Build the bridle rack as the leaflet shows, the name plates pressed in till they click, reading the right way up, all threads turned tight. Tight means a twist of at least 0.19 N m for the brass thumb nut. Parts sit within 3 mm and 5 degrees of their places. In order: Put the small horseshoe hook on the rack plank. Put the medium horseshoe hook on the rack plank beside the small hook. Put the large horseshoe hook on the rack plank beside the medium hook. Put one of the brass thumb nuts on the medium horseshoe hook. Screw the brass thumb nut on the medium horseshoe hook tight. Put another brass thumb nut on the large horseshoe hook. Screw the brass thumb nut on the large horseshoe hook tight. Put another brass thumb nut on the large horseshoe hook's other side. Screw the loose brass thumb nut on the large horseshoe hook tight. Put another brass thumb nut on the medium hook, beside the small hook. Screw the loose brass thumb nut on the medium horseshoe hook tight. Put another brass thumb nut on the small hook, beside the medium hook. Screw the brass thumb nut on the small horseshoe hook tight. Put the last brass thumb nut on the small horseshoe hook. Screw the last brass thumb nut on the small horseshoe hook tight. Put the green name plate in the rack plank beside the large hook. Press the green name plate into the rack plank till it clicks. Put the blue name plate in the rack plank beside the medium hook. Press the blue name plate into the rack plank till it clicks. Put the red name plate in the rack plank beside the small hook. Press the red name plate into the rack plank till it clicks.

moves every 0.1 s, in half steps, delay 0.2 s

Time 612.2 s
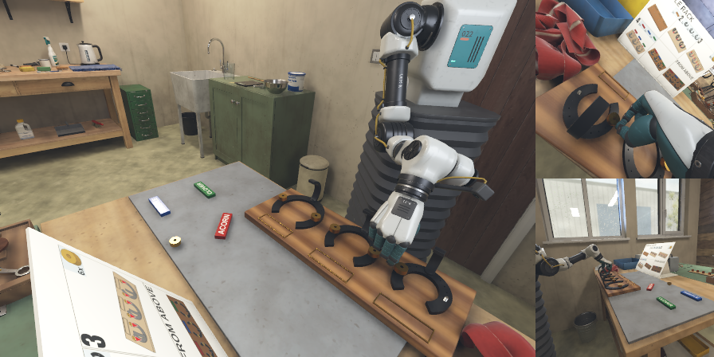C530 R570600342500600500436500423000t521543621i517549621m506545563r490543556l478542551e604567438

R502496498t497498503i499506504m500499512r500497510l501497509
Rt498499502i499503503
Rt499502501i500497501
Rt500504499i501495499
R502494502t501505498i501495498m500500499
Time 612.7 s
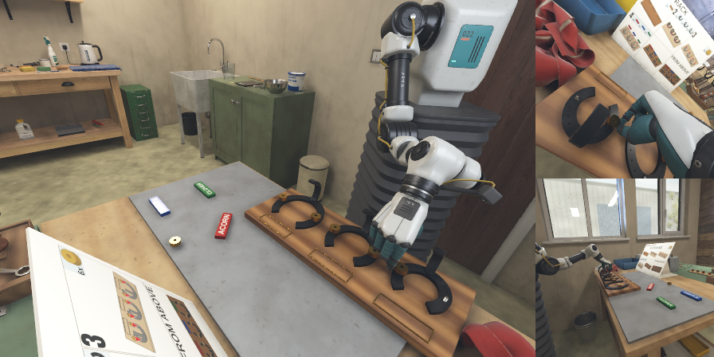C530 R570599342500600500430500428000t515540624i516555626m506543573r490540564l479539558e605566436

R502488502t500497499i500503499m500500499
R502478502t500486500i499513500m500499500
R502470502t500481500i499518500m500500501
R502468500i499515500
R502474500
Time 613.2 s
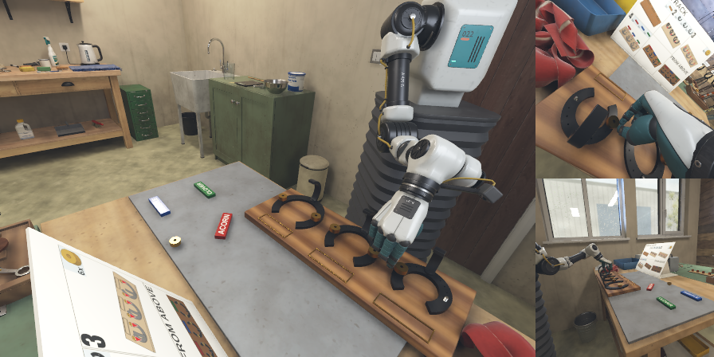C530 R570598342500600500430500428000t515538624i516557625m506544574r490540566l479539560e605566436

R504484502t500497500
R502490502
R502494502
hold
hold
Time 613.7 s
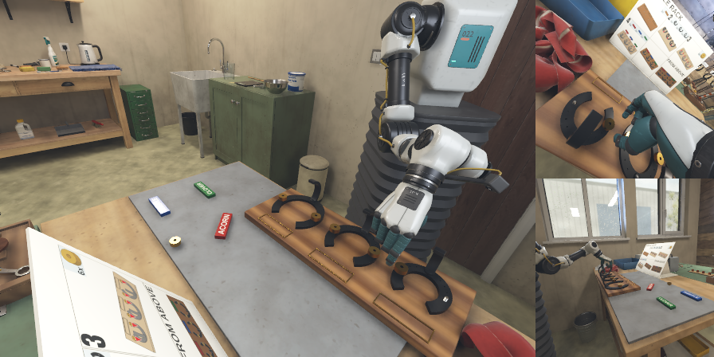C530 R570594342500600500430500428020t515522624i515572625m506544575r490540566l479539560e605566435

R504496502500490500500t500503500i500498500
R506496500500478500500t501510498i501492498m500500498r500500499l500501498
R506498498500460500500t500505499i500496499m500500499r500501500l500500499
R508498496500446500500t499498501i499501501r500500501l501500500
R508498494498436500500t499494501m500500501r500500501l501500501
R508496494498434500500
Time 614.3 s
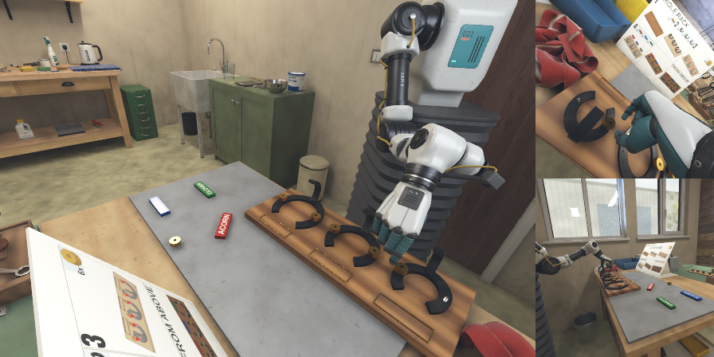C530 R571594341500600501440500420011t516529623i516566624m506544573r490540565l478539559e603566436

R510498494498432500500
R510498494500432500500
R510498494500432500500
R510498494500434500500
R508504496500442498500
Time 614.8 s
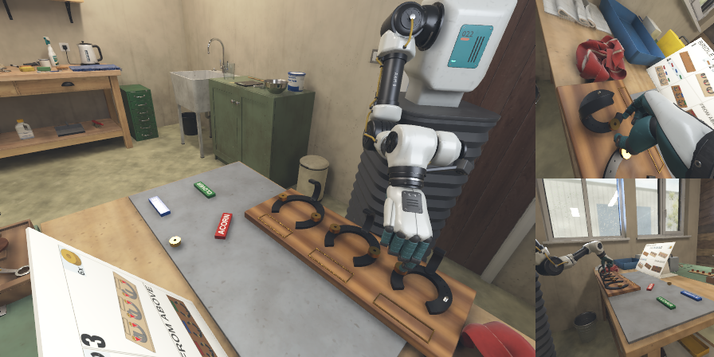C530 R573594340499600500490500401019t515523624i515571626m506544574r490540566l479539560e594567438

R506512496500456498500
R506520500500476498500
R504522500498490500500
R504516502
R502508502
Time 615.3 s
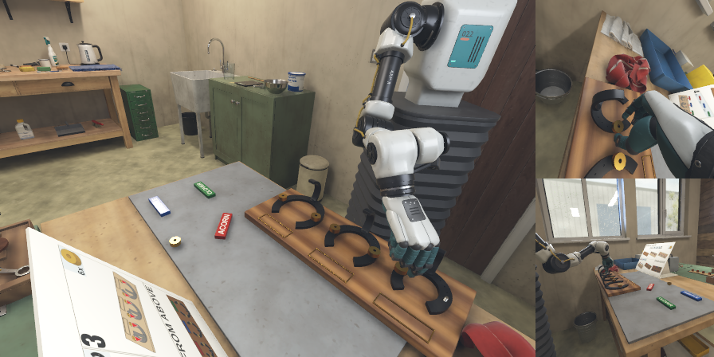C530 R574597338500600500531500405019t515523624i515571626m506544574r490540566l479539560e585564435

R502502502
hold
hold
hold
Rt500504500i500493499
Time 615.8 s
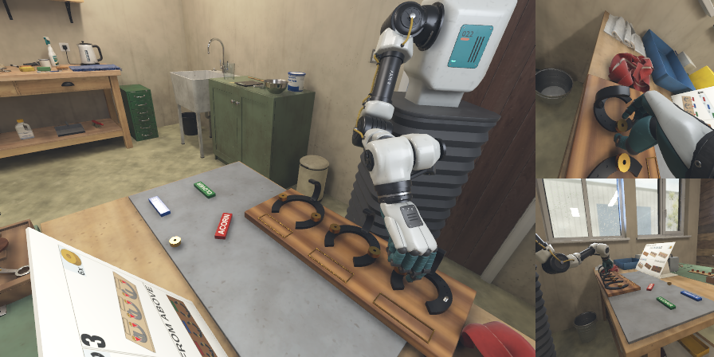C530 R574600338500600500532500405019t515523624i515571626m506544574r490540566l479539560e585564436

hold
Rt500504501i500493500
Rt500503500i500496500
Rt500504500i500501500
Rt500505500
Rt501505499i501493499
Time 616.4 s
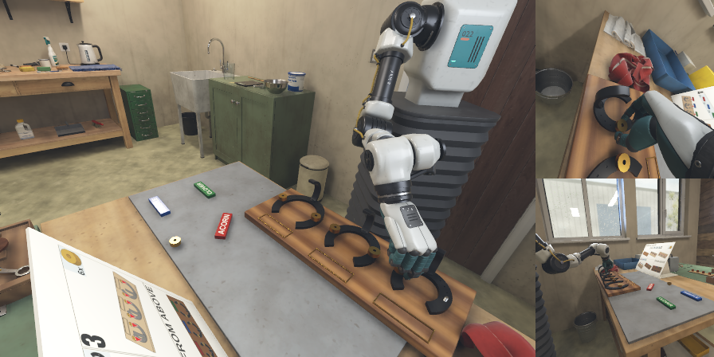C530 R574599338500600499531500405012t515527625i515564626m506544574r490540566l479539560e585564436

Rt502514496i503483496m500500497r500500497l500500498
Rt502523492i504475491
Rt503525490i505473489m500500497r500500497l501500497
R504496502500502500500t503527490i505473489m500500497r500500497
R502496500500516500500m500500497r500500497l501500498
R502496500502532500500m500500497r500500497l500500498
